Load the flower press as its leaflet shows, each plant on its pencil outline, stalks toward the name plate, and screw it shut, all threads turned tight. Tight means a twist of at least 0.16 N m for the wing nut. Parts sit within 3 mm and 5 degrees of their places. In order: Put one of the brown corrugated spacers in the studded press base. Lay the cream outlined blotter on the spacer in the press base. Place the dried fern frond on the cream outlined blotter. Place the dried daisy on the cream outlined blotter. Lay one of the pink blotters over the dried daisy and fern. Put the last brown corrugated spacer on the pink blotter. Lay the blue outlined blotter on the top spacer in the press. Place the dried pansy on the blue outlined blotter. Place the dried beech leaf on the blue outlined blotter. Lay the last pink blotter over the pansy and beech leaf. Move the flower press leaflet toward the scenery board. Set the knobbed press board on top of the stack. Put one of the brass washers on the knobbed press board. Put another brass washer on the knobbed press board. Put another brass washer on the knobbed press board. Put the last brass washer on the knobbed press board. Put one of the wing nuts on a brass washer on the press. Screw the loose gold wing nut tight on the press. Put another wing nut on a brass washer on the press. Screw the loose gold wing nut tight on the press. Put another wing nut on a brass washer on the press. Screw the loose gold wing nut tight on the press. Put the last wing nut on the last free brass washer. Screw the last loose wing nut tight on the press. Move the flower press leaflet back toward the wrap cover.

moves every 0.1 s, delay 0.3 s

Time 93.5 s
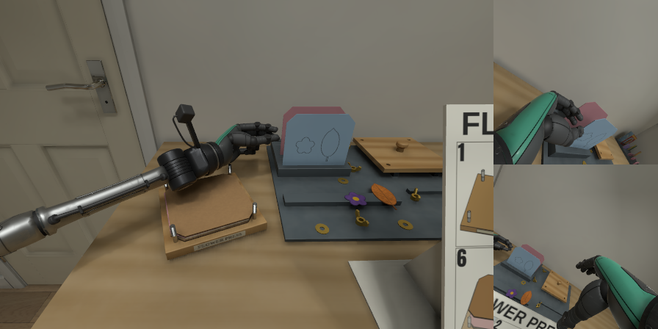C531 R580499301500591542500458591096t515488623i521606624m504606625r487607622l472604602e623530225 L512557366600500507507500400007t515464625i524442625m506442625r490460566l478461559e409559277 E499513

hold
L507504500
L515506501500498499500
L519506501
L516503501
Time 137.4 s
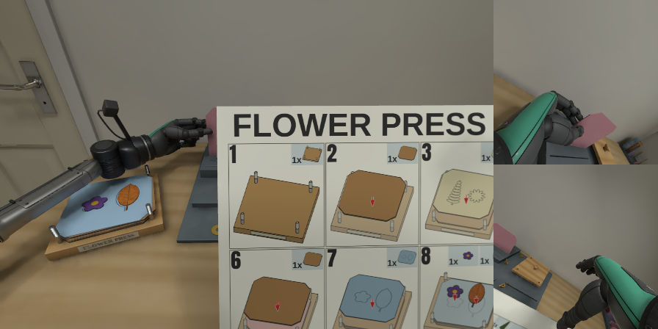C531 R580499301500591542500458591096t515488623i521606624m504606625r487607622l472604602e623530225 L472558379600500508508500400001t515461625i524445626m507446625r490460566l479461560e401563270 E499513

L500483499t502483493i498507497m499507496r500500497l501500497
L498473499t502479491i498509496m499509495e497491501
L495469499t502481492r500500497e497491501
L487468498499499500500i498509496r500500497l501500498e494491498
L475466496497499500500l500500498e486486494
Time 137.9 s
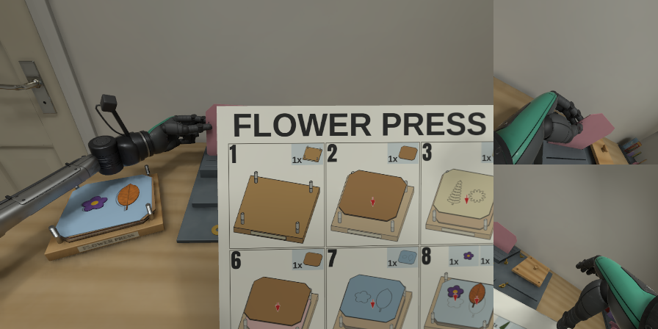C531 R580499301500591542500458591096t515488623i521606624m504606625r487607622l472604602e623530225 L472552378600500508508500400000t515458624i524447625m506447625r490460564l479461557e400561271 E499513

L466474488490497499500r500500497l500500498
L463492477479495498500r500499497l500500498
L463505468471493497500
L462511465468492496500r500499497l501499498
L462512465467492496500
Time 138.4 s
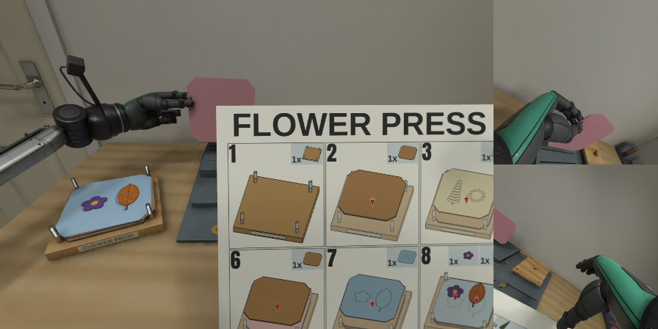C531 R580499301500591542500458591096t515488623i521606624m504606625r487607622l472604602e623530224 L460540374599500512512486402000t515458624i524447625m506447624r490460560l479460554e389552265 E499513

L462513466467493496500
L462513467467493497500r500499499l500499499
L463513466467493497500
L463512466467493497500
L463512466467493497500r500499499l500499499
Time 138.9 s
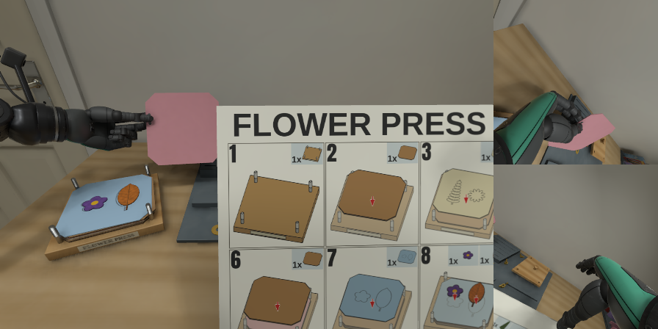C531 R580499301500591542500458591096t515488623i521606624m504606625r487607622l472604602e623530225 L440546358597504526522436427000t515458624i524447625m506447624r490459557l479459552e375540246 E499513

L463511467467493497500
L463511467467493497500
L466510469470493497500
L470509473473494497500
L478510480479496497500
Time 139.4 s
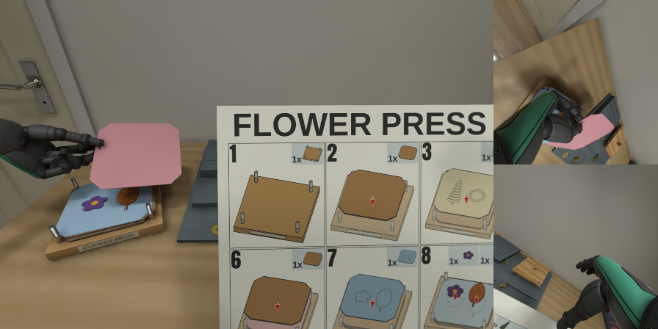C531 R580499301500591542500458591096t515488623i521606624m504606625r487607622l472604602e623530225 L421552341593515534525406476000t515458624i524447625m506447624r490457556l478458551e371538235 E499513

L486514488487498498500
L493514494493500499500
L498508497
hold
hold
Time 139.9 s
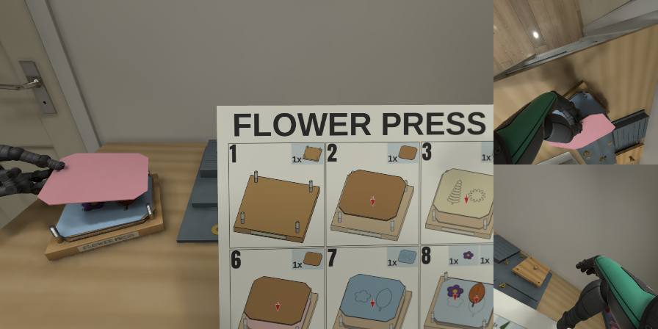C531 R580499301500591542500458591096t515488623i521606624m504606625r487607622l472604602e623530225 L411559332591523536522403508000t515458624i524447625m506447624r490457556l478458551e370538233 E499513

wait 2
L500505499499497499500
L501510498499495498500
L501515498499495498500
L500516498
L500516499
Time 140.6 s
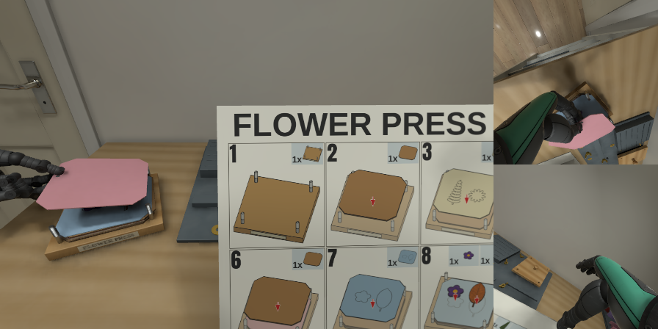C531 R580499301500591542500458591096t515488623i521606624m504606625r487607622l472604602e623530225 L411561332590523537521403510000t515458624i524447625m506447624r490457556l478458551e369538232 E499513

L500514500500499500500
L500509500
hold
hold
hold
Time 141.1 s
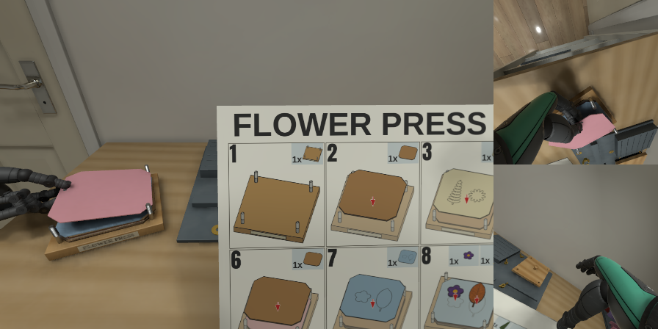C531 R580499301500591542500458591096t515488623i521606624m504606625r487607622l472604602e623530225 L411568332589522540519402511000t515458624i524447625m506447624r490457556l478458551e369540230 E499513

L501500499
L501500499499501499500
hold
hold
hold
Lt502486494i498507497m500506497
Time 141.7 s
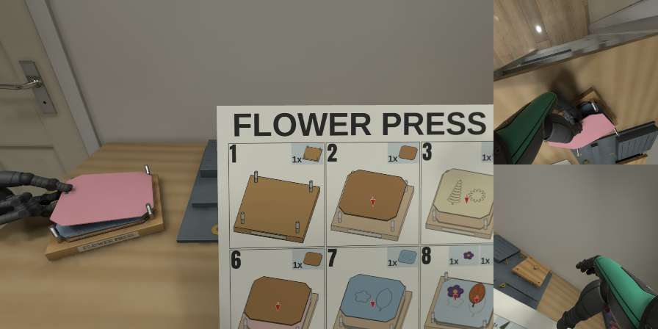C531 R580499301500591542500458591096t515488623i521606624m504606625r487607622l472604602e623530225 L411568331589521539518402511000t515458624i524447625m506447624r490457556l478458551e369540230 E499513

Lt501495498i499502499m500502499
Lt500501500i500499500m500499500
Lt500501500i500498500
Lt500502500i500498500m500498500
Lt500502500i500498500m500498500
Lt500502500i500498500m500497500
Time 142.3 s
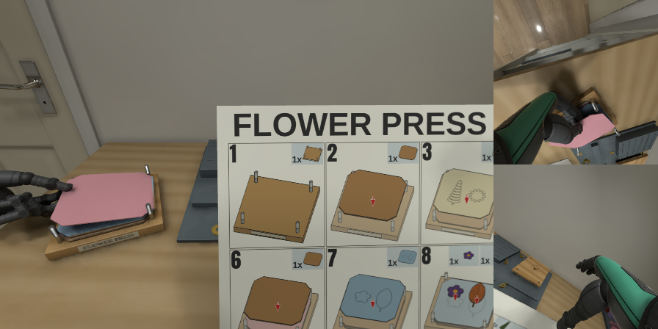C531 R580499301500591542500458591096t515488623i521606624m504606625r487607622l472604602e623530225 L411568331589521539518402511000t515460624i524445625m506445625r490457556l478458551e369540230 E499513

Lm500498500
hold
L497501498
L493501497
L491502496m500501500
L491501496
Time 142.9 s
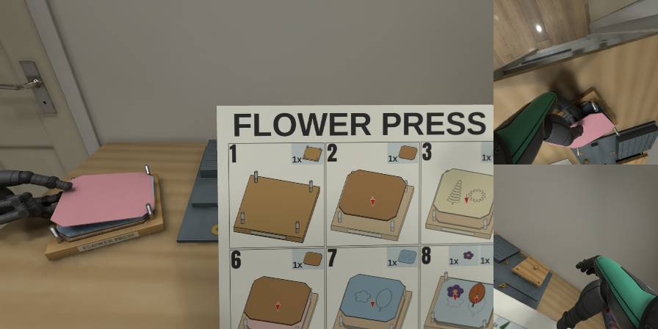C531 R580499301500591542500458591096t515488623i521606624m504606625r487607622l472604602e623530225 L411569331589521539518402511005t514462624i524443625m506442625r490457556l478458551e369540230 E499513

L490499496
L489495495t500501500
L488487495r500501502l500501502
L488480495t500502500i500499500m500499500r500501504
L490475496r500503505l501502506
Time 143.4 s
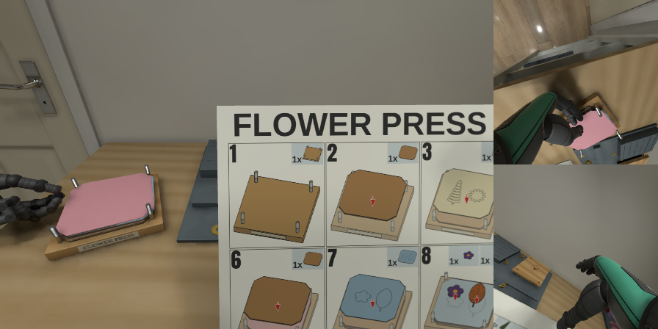C531 R580499301500591542500458591096t515488623i521606624m504606625r487607622l472604602e623530225 L406569329589521539518402511004t515462624i524443625m506443625r490457556l478458551e369540228 E499513

L495476497r500501506l500501503
L498484499l501502504
L500494500r500499503l501501503
Lr500500502l501501503
Lr500500502l500500502
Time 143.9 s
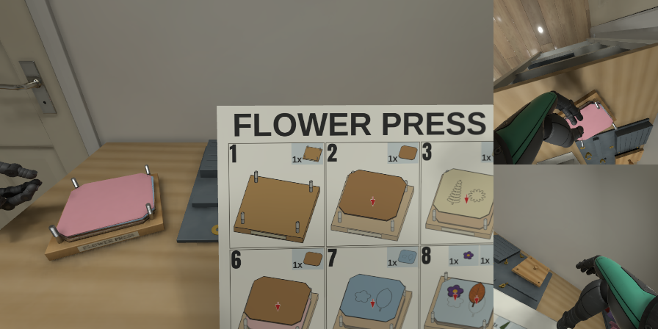C531 R580499301500591542500458591096t515488623i521606624m504606625r487607622l472604602e623530225 L402559328589521539518402511007t514464624i524442625m506442625r490460563l478460556e368539228 E499513

hold
L500495500l500500501
L500489500
L500487500e499495501
L500492499
hold
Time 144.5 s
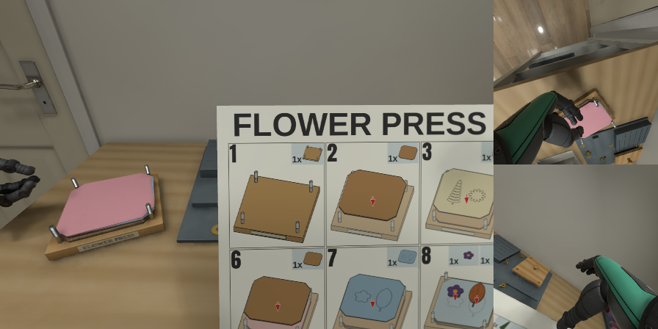C531 R580499301500591542500458591096t515488623i521606624m504606625r487607622l472604602e623530225 L402557328589521539518402511007t514464624i524442625m506442625r490459566l479461560e369538228 E499513

hold
hold
B499500499
L500499500 B491499491
B476496475
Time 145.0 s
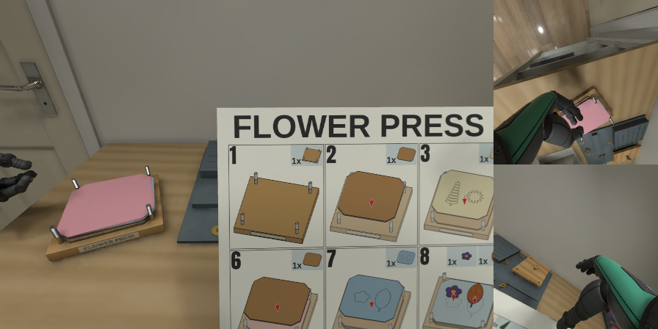C531 R580499302500591542500458591096t515488623i521606624m504606625r487607622l472604602e623530224 L402555328589521539518402511007t514464624i524442625m506442625r490459566l479461560e369538228 E499513

B460494458
B450493447
B446493444
B450494448
B461495459
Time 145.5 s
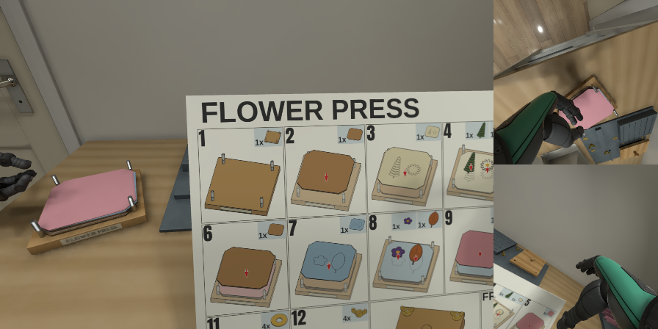C531 R580499302500591542500458591096t515488623i521606624m504606625r487607622l472604602e623530224 L402555328590521539518402511007t514464624i524442625m506442625r490459566l479461560e368538228 E499513

B478497476
hold
hold
hold
hold
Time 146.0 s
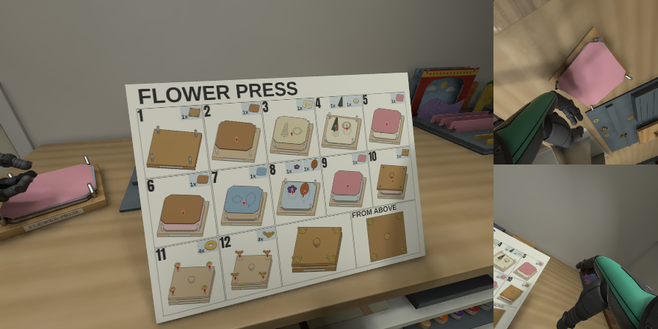C531 R580499302500590543500457590096t515488623i521606624m504606625r487607622l472604602e623531225 L402555328589521540518402511007t514464624i524442625m506442625r490459566l479461560e368538229 E499513

hold
hold
hold
hold
hold
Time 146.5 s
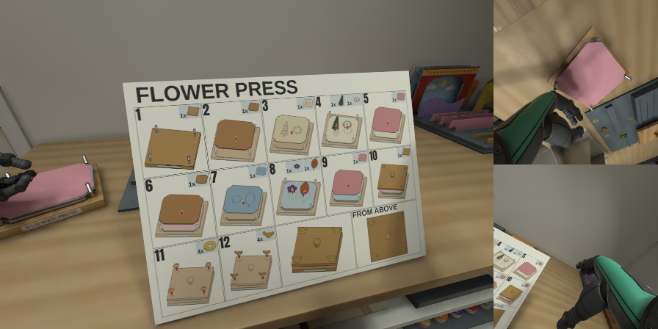C531 R580499302500591542500458591096t515488623i521606624m504606625r487607622l472604602e623531225 L402555328589521539518402511007t514464624i524442625m506442625r490459566l479461560e369538229 E499513

hold
Li500499501m500499501
Lt500506502i500491503m500496502r500501502
Lt500521503i500476503m500483503r499502515l501502506
Lt500537501i499465501m499470503r498486543l500498528
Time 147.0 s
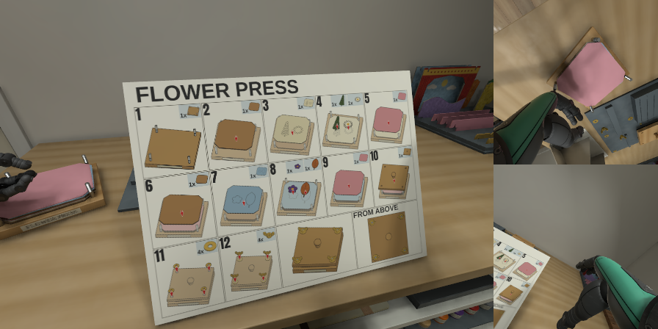C531 R580499302500591542500458591096t515488623i521606624m504606625r487607622l472604602e623531225 L402555328589521539518402511007t514464624i524442625m506442625r490459566l479461560e369538228 E499513

Lt501541497i498465497m498459499r494452553l496473547
Lt501530496i497475496r498440540l493443539
Li498486497m498480497r499447514l492440517
Lr502476500l497462498
Lr501488498l499482493
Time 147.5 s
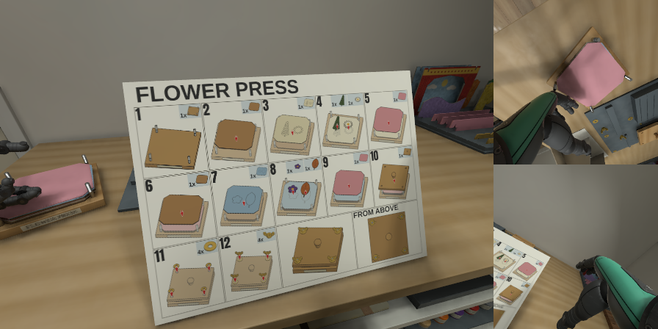C531 R580499302500591542500458591096t515488623i521606624m504606625r487607622l472604602e623530225 L402555328589521539518402511091t515507624i522400626m505401627r486422622l476438607e369538228 E499513

L502498500501501500500t500497501i500503501m500503500r500501499l501510503
L511490501503504501500t500491502i500507501m500509500r500509500l500509504
L523481503505508503500t500489501i500511500m500512499r500512500l500510504
L536470505508513504500t500488501m500511500r500512500l500507500
L544464507511517505500t499490500i500505499m500512500r500511500l500510500
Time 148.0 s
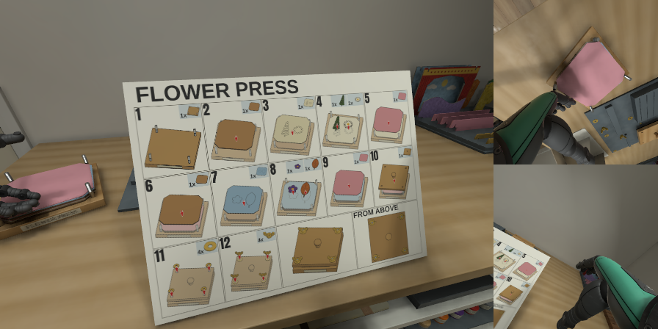C531 R580499302500591542500458591096t515488623i521606624m504606625r487607622l472604602e623530225 L404554328590521538519402510096t515509624i521399626m504397626r488400622l473410609e369538229 E499513

L551461508512520506500t499489500i500506499m500512500r500511500
L554461508513521506500t500490500i500512500m500512500r500512500l499502499
L557462508514522506500t500490500m500512500r500511500l500503500e517483536
L558463509514522506500t500491500i500511500m500505500r500505500e521480536
L560465509515522507500t500492500i500505500m500505500r500503500
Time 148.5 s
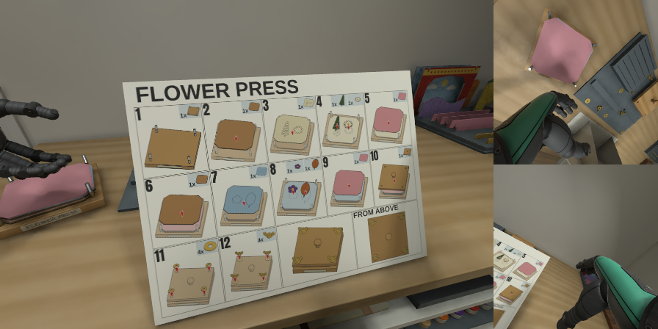C531 R580499302500591542500458591096t515488623i521606624m504606625r487607622l472604602e623530225 L426537330596525515527405486062t515492625i521413625m504416625r488418622l473421609e373533242 E499513

L562468509515522507500t500497500i500505500m500503500l500501500
L563471509515523507500t500501500i500501500m500501500
L565473509515524506500t500495499i500504500m500502500e540479537
L566477509515524506500t500498500i500502500m500501500e545478533
L567480508516524507500t501493499i500504500m500503500e550478531
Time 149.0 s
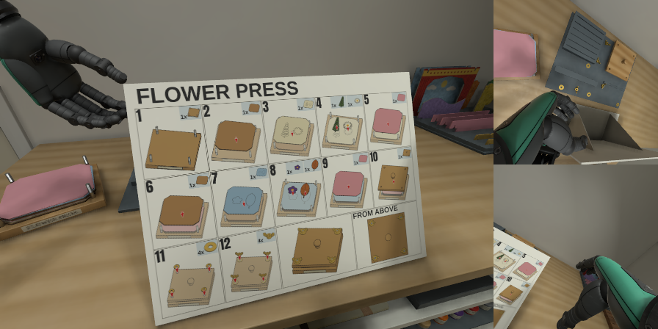C531 R580499302500591542500458591096t515488623i521606624m504606625r487607622l472604602e623531224 L456521334592536484525416452044t515483625i521424626m504425625r488425622l473423609e387524261 E499513

L565485508516523507500t500501500i500499500m500501500e552482527
L562488507515521506500t500501500i500499500e552483522
L555494504512518505500m500499500e546487515
L547501500509514504500
L533508495505508502500
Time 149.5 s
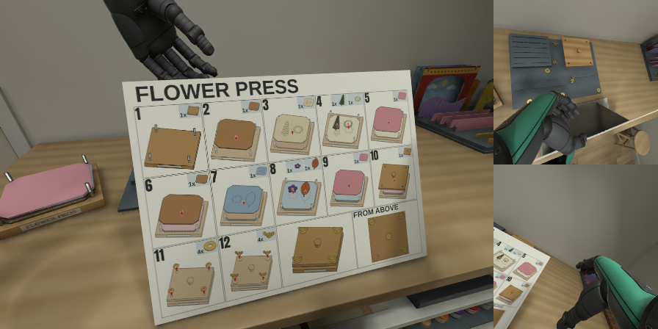C531 R580499302500591542500458591096t515488623i521606624m504606625r487607622l472604602e623530224 L487512337575553461508434425039t515480624i521426626m504426625r488425622l473423609e412513275 E499513

L521511493
L508508494
L502503497
hold
hold
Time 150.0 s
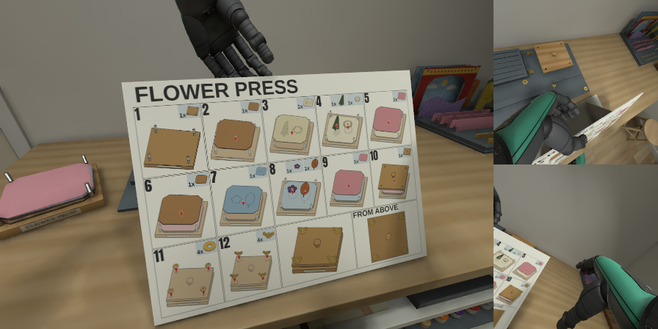C531 R580499302500591542500458591096t515488623i521606624m504606625r487607622l472604602e623530224 L503515335567560455499441420040t515481624i521426626m504426625r488425622l473423609e422512278 E499513

hold
E504507
E511521
E517532
E515529
hold
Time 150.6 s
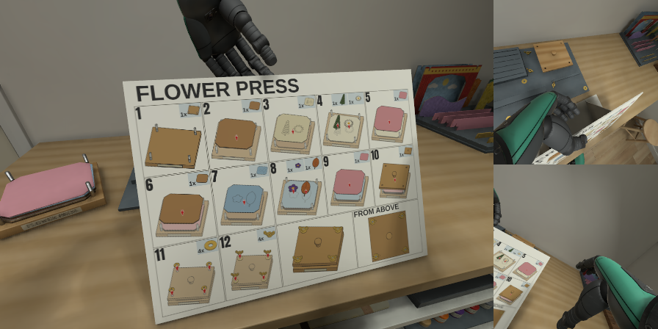C533 R581498301501591542501458591096t515488623i521606624m504606625r487607622l472604602e623530223 L504515335567559455499441420040t515481624i521426626m504426625r488425622l473423609e422512279 E500514

hold
hold
hold
hold
hold
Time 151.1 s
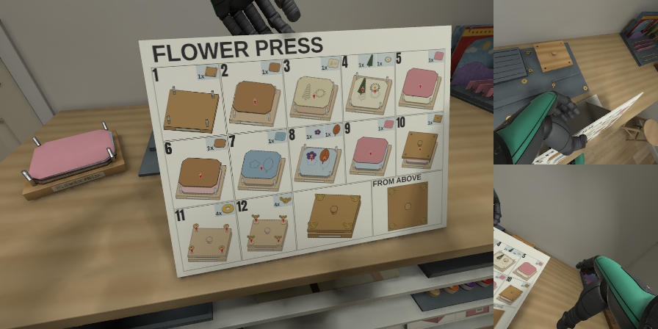C538 R585496297503591542505458591096t515488623i521606624m504606625r487607622l472604602e623527217 L509512335564559452495441420040t515481624i521426626m504426625r488425622l473423609e425510283 E503520

L508506494501500500500t500498500i500502500m500502500r500502500l500501500
L515513488t500495500i500506500m500505500r500505500l500505500
L518516485t500495500m500505500r500505500
L515513487t500495500i500506500m500505500r500505500l500505500
L509508492t500496500i500504500m500505500r500505500l500505500
Lt500499500i500501500m500501500
Lt500495499i500503499m500502499
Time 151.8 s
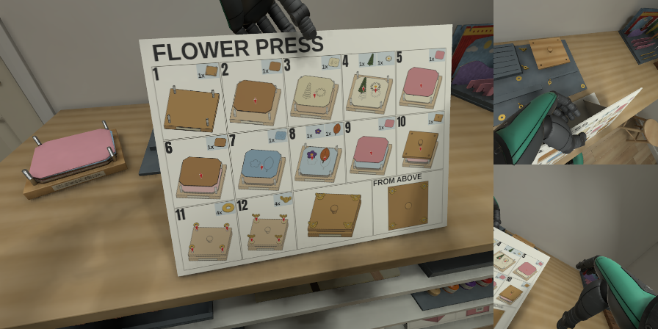C538 R585496297503591542505458591096t515488623i521606624m504606625r487607622l472604602e623527217 L515518330564560452495441419030t515476624i521432626m504431625r488430622l472428609e423512284 E503520

Lt500498500i500501500m500501500
Lt500495499i500503499
Lt501490497i500506498m500503499
Lt500501500i500499500m500501500
L501499499i500498501
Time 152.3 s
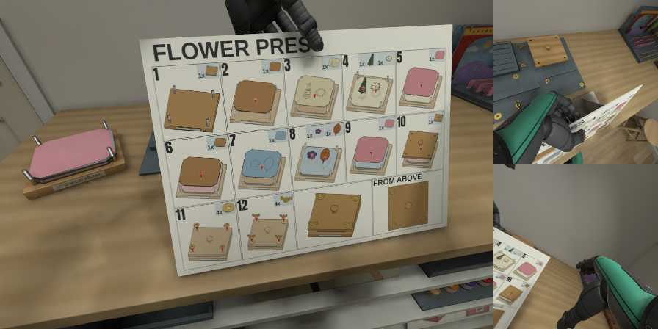C538 R585496297503591542505458591096t515488623i521606624m504606625r487607622l472604602e623527217 L516519329564560452495441419022t515471624i521435625m504434625r488434622l472432609e423512284 E503520

Lt499506502m500499501
hold
hold
hold
Lt500497500i500503500m500503500r500503500l500503500
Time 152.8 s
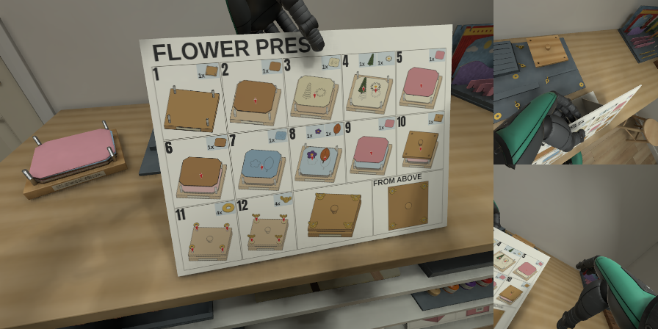C538 R585496297503591542505458591096t515488623i521606624m504606625r487607622l472604602e623527217 L516519329564560452495441419022t515472624i521435625m504435626r488434622l472432609e423512284 E503520

Lt500494500i500505500m500505500r500505500l500505500
Li500505500m500506500r500505500l500505500
Lt500495500i500505500m500506500r500506500l500505500
Lt500496500i500505500m500506500r500506500l500505500
Lt500496500i500505500m500506500r500506500l500505500
Lt500496500i500506500m500506500r500506500l500506500
Lt500495500i500506500m500505500r500506500l500506500
Lt500495500i500501500m500502500
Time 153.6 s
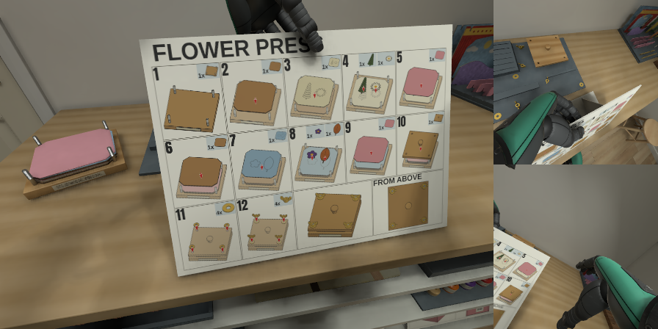C538 R585496297503591542505458591096t515488623i521606624m504606625r487607622l472604602e623527217 L516519329564560452495441419007t515464624i521442626m504443626r488442622l472440609e423512284 E503520

Lt500494498i500504498m500502498r500506500l501506500
Lt501484493i499509496m500505497
Lt503475488i498515493m501508495r500504498
L500498500t503473487i498516493m501508496r501505497
L500490500m501508496r501505497l500501500
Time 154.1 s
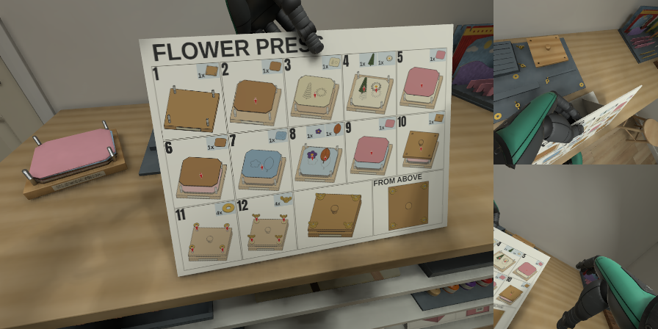C538 R585496297503591542505458591096t515488623i521606624m504606625r487607622l472604602e623527217 L516519329564560452495441419000t515461625i521446626m504447626r488450623l472448610e423512284 E503520

L500481500
L500473499r501504498e510486496
L500470499e512484495
L500471499e512484494
L500476499
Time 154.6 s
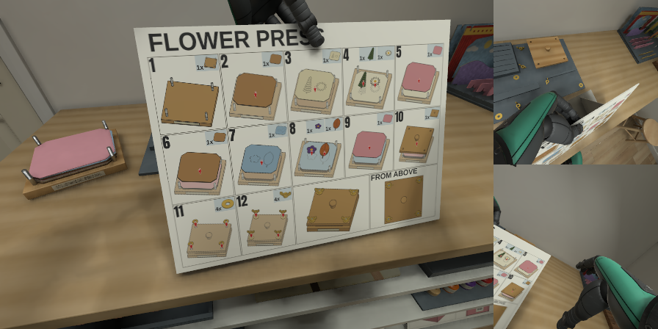C538 R585496297503591542505458591096t515488623i521606624m504606625r487607622l472604602e623527217 L517514329564560452495441419000t515460624i518447625m505448625r487451622l473451610e426509283 E503520

L499486499
L499494500
hold
hold
L500499499
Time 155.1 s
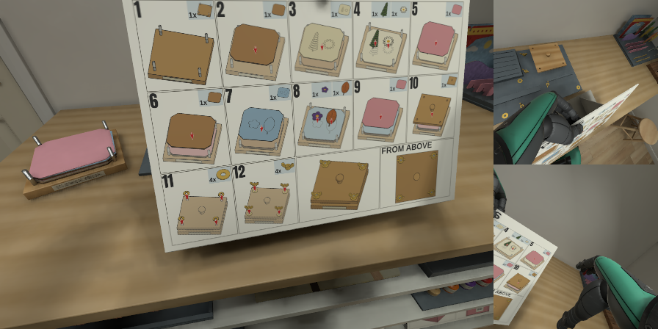C538 R585496297503591542505458591096t515488623i521606624m504606625r487607622l472604602e623527217 L516504329564560452495442419000t515460624i518447625m505448625r488451622l473451609e430504282 E503520

B501498499
B504491497
L500499500499500500500 B508481494
B512471490
L506501501 B515461486
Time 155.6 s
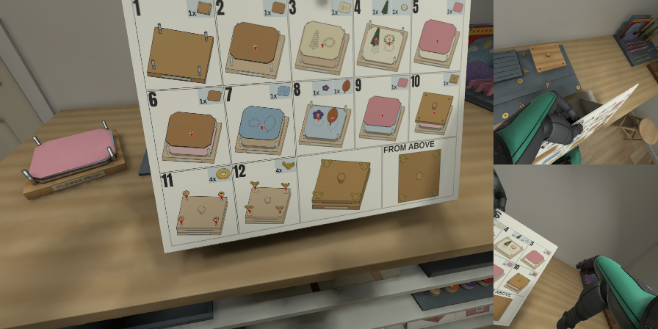C538 R585496297503591542505458591096t515488623i521606624m504606625r487607622l472604602e624527217 L516503329564560453495442419000t515460624i518447625m505448625r488451622l473451609e431504282 E503520

L504500500 B519452483
B522445481
B524440479
B525435478
B527432477
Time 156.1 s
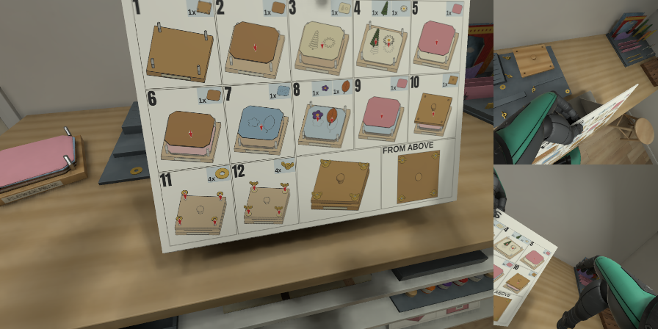C538 R585496297503591542505458591096t515488623i521606624m504606625r487607622l472604602e626527218 L517503329564560452495441419000t515460624i518447625m505448625r488451622l473451609e434504284 E503520

B527431476
B527432476
B525434478
B524439479
B522445481
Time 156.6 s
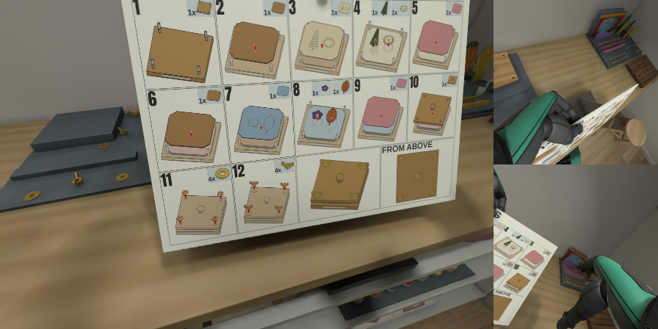C538 R585496297503591542505458591096t515488623i521606624m504606625r487607622l472604602e626527217 L517504329564560452495441419000t515460624i518447625m505448625r488451622l473451609e434504283 E503520

B519453483
B516461487
B512471490
B508481493
B503491497
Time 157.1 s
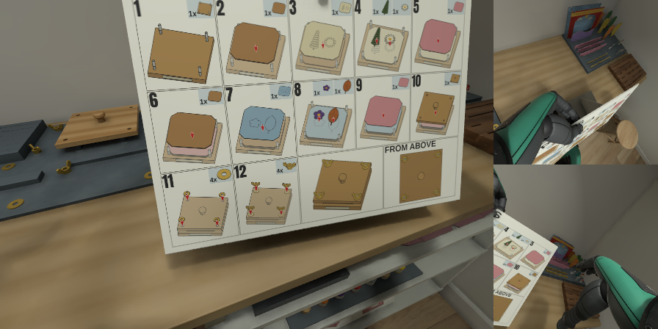C538 R585496297503591542505458591096t515488623i521606624m504606625r487607622l472604602e624527217 L517504329564560452495441419000t515460624i518447625m505448625r488451622l473451609e432504282 E503520

hold
hold
Lt502474488i501516493m500507497
hold
hold
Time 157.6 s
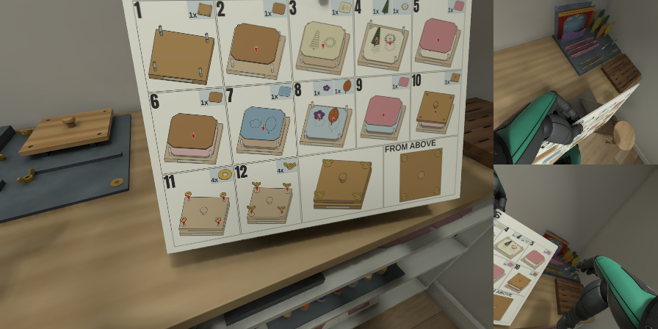C538 R585496297503591542505458591096t515488623i521606624m504606625r487607622l472604602e623527217 L517503329564560452495441419000t515460624i518447625m505448625r488451622l473451609e430504282 E503520

Li503518492
hold
hold
Li502517493
hold
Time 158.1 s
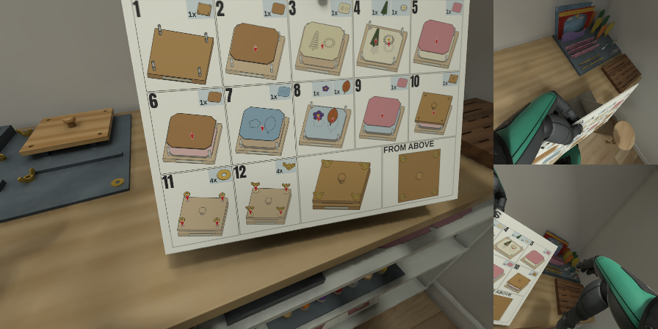C538 R585496297503591542505458591096t515488623i521606624m504606625r487607622l472604602e623527217 L517504329564560452495441419000t514460624i517447625m504448625r488451622l473451609e430504282 E503520

L498500502499498499500i501516493
L495501507499494498500i500513494
L493505512499490498500
L492513513499489498500i501515493
L494519510499491498500t501473487i499512495
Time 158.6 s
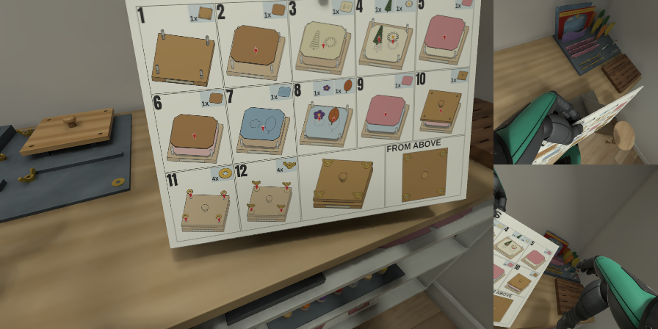C538 R585496297503591542505458591096t515488623i521606624m504606625r487607622l472604602e623527217 L516504330566559453496441419000t515460624i519448625m504448625r488450622l473451609e429505282 E503520

L497523505
L499518501i500514495
Li499512495
L500501499
hold
